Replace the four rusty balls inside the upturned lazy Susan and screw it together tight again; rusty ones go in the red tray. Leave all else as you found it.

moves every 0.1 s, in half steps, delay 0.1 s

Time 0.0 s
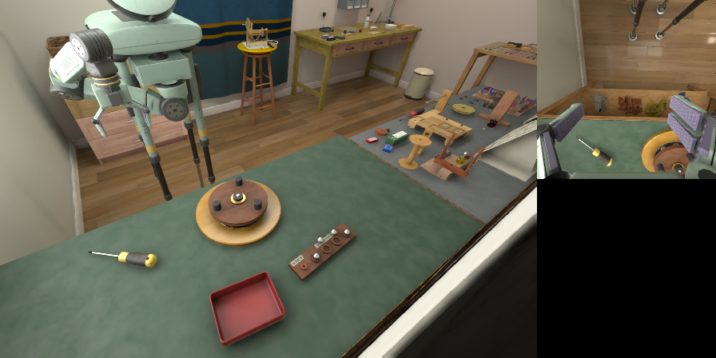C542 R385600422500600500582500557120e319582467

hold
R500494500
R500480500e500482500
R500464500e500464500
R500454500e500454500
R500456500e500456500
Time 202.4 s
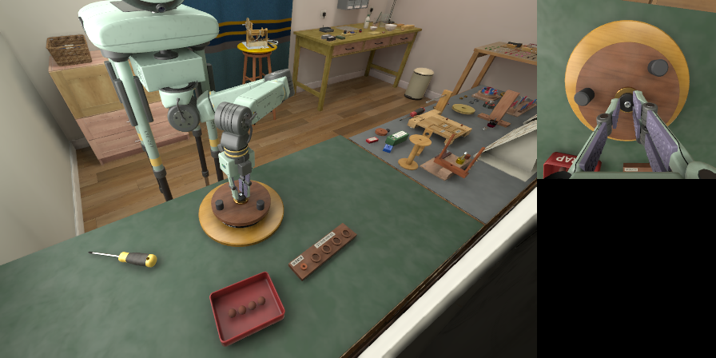C542 R478627381500600500571500570020e508577465

R500500500500388500500
R500498500498390501500e494486507
R502500499498392501500e503510501
R503500501500392500500e502506499
R501500502500390500500e496492502
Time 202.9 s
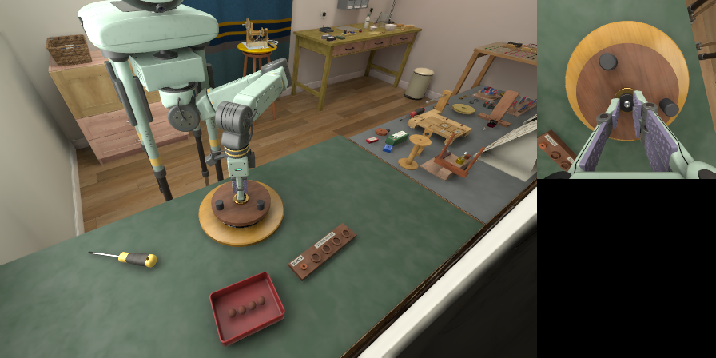C542 R478627381500600500477500597020e506571467

R500500500500390500500e498496501
R500500500500390500500e504508498
R500500500500390500500e502504499
R501500502500392500500e496490506
R501500502500392500500e497494503
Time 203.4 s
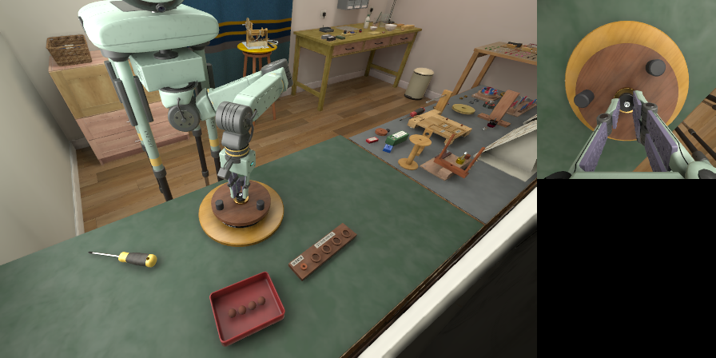C542 R479627381500600500404500530020e506571467

R500500500500388500500e504510498
R500500500500388500500e504508498
R498500501500390500500e502504499
R499500503500390500500e498498501
R498500501500390500500e500500500
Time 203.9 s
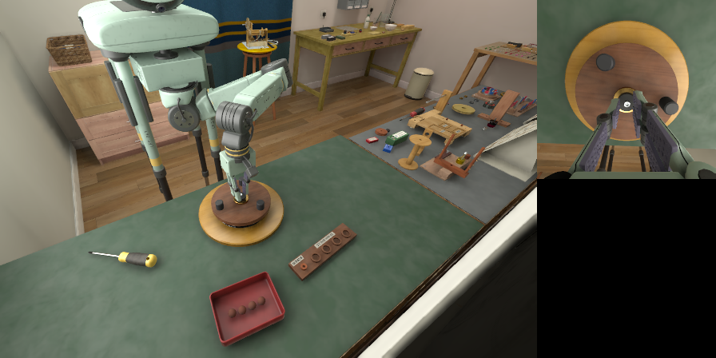C542 R479627381500600500418500442020e506571467

R500500500500388500500e499498498
R500500500500388500500e502502499
R500500500500390500500e500500500
R497500499500388500500
R497502499500392500500e496490502
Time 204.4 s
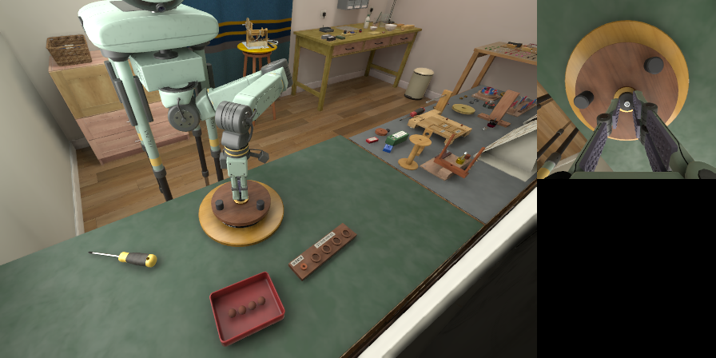C542 R478627381500600500517500402020e506571467

R500504500500410500500e501502502
R500508500500432500500
R500506500500462500500
R500504500
R500504500500498500500
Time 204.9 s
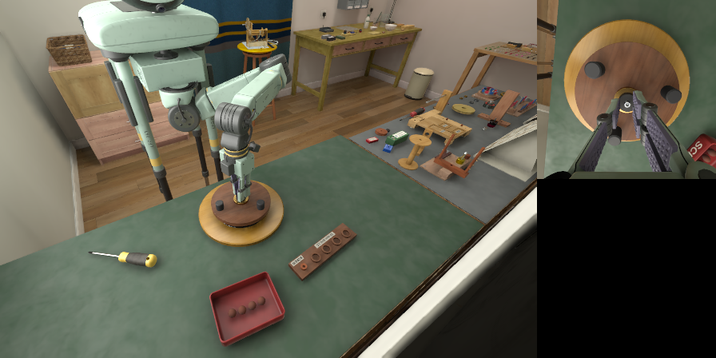C542 R478628381501600500577500436020e505567467

hold
R500504500
hold
R500504500501502502490
R500504500500502500490
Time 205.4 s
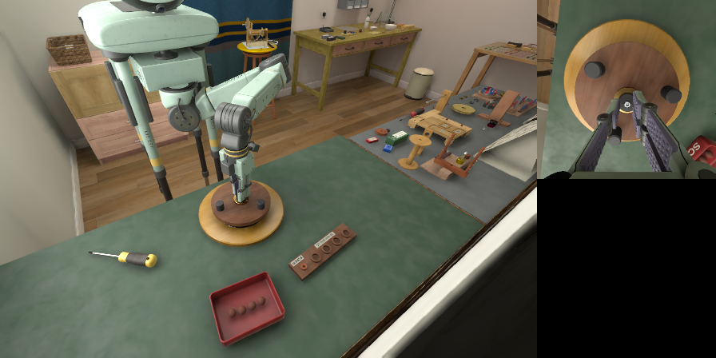C542 R478628381501600500579499438020e504567468

R500504500500502500490
R500504500500502500493
hold
hold
R500502500500504500500
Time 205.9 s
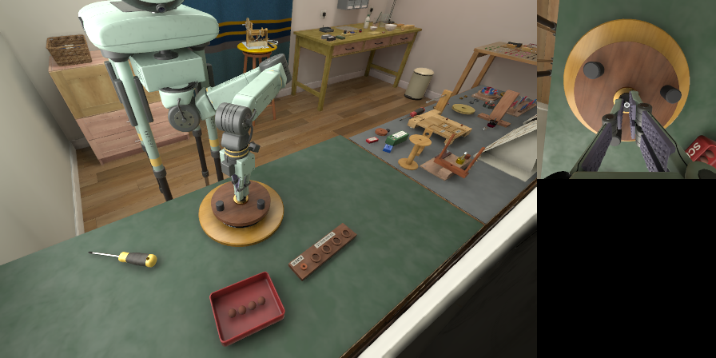C542 R478628381500600500579500438009e505567468

R500502500500526500500
R500502500500552500500
R500502500500580500500e516538496
R500502500500602500500
R500502500500612500500
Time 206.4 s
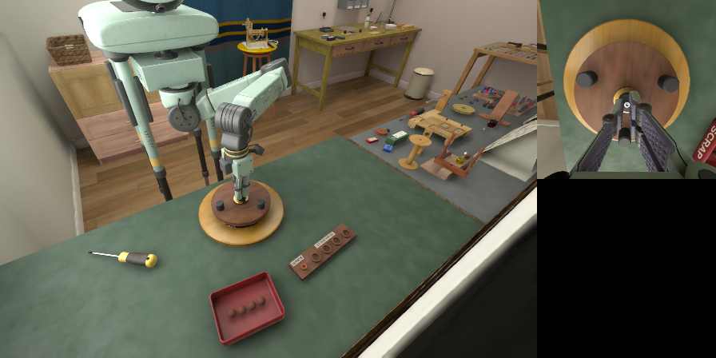C542 R478628381500600500553500415008e506572467

R502502499500612500500
R502502499500614500500
R502502499500614500500e505518496
R502502499500612500500
R501502497500612500500e501500502
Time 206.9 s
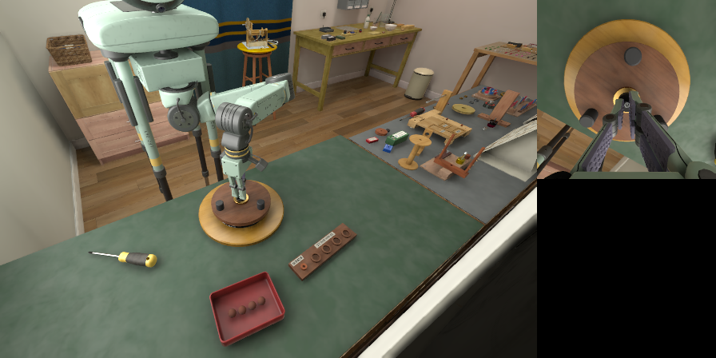C542 R478628381500600500454500411008e509581465

R499502498500608500500e499494503
R499502498500610500500
R499502498500614500500e501506497
R499502498501612502500e502504499
R499502498500612500500e500498500
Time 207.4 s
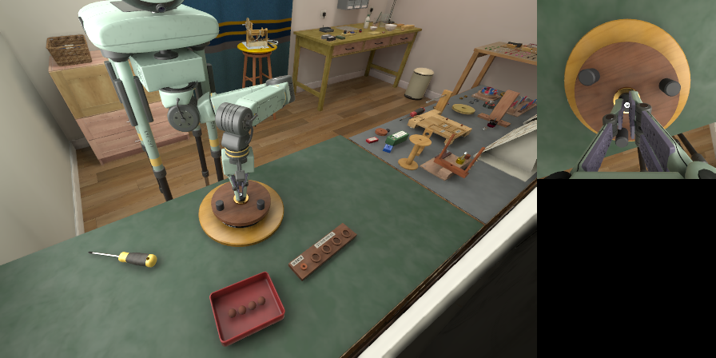C542 R479628381501600500400501493008e509582465

R499502498500612500500e500500500
R499502498500612500500e502506499
R497502499500610500500e500500500
R497502499500612500500e501504497
R497502499500610500500e498494501
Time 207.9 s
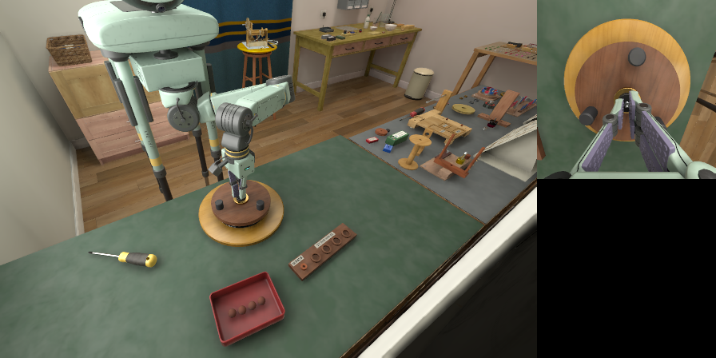C542 R479628381501600500444500583008e510582464

R497502499501610502500e500500500
R498502501500610500500e499500498
R498502501500612500500e500500500
R498502501500612500500e501506497
R498502501500610500500e498496501
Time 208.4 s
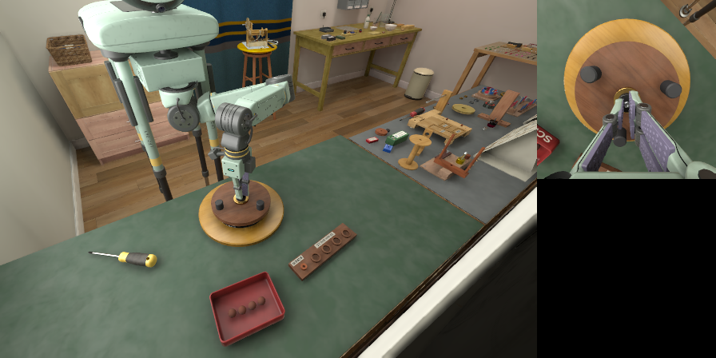C542 R478628381500600500542500591008e509582464

R498502501500610500500
R498502501500610500500
R498502501500608500500e508534492
R500502500500592500500
R500502500500566500500
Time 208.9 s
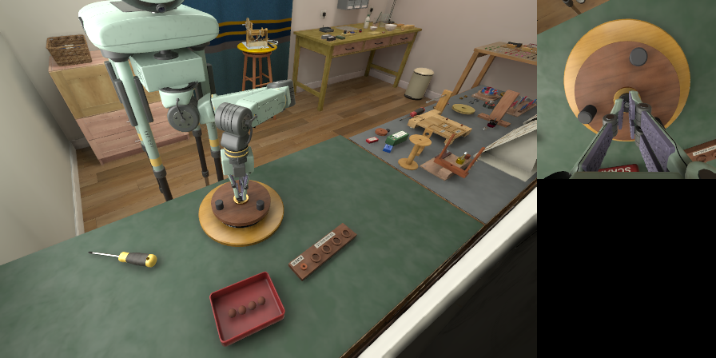C542 R478628381500600500598500521008e510586463

R500502500500536500500
R500502500500512500500
hold
hold
R500502500500500500512
